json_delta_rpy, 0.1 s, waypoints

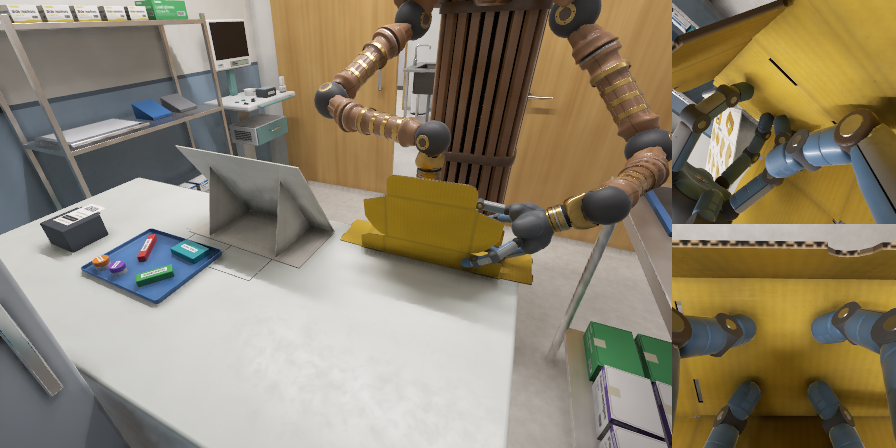R 647 -14 21, 0 0 -100, 69 73 0, 65, tips 0 -43 179, 43 -1 179, 0 42 179, -42 0 179. L 648 117 44, 3 -84 -55, -2 55 -84, 73, tips 0 -5 155, 105 -1 178, 0 -97 179, -86 0 179. Base. Camera 1441 142 549, -76 -40 -52, -45 89 -4

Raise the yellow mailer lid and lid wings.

{"right": {"position": {"x": -0.5, "y": 0.1, "z": -14.8}, "rotation": {"roll": -0.3, "pitch": -0.1, "yaw": -0.1}, "grip": 0.37, "thumb": {"thumb_x": 0.0, "thumb_y": -0.4, "thumb_z": 0.9}, "index": {"index_x": 7.9, "index_y": 1.7, "index_z": 2.8}, "middle": {"middle_x": -4.0, "middle_y": 4.8, "middle_z": 2.0}, "ring": {"ring_x": -1.9, "ring_y": 2.5, "ring_z": 1.2}}, "left": {"position": {"x": 1.1, "y": -1.5, "z": 1.0}, "rotation": {"roll": -0.7, "pitch": 0.1, "yaw": -0.3}, "grip": 0.47, "thumb": {"thumb_x": 0.0, "thumb_y": 22.8, "thumb_z": 15.8}, "index": {"index_x": -20.1, "index_y": 2.6, "index_z": 4.5}, "middle": {"middle_x": 0.0, "middle_y": -0.3, "middle_z": 0.0}, "ring": {"ring_x": 8.6, "ring_y": -3.3, "ring_z": 0.7}}, "base": {"forward": -0.2, "left": 0.5, "turn_left": 0.0}}
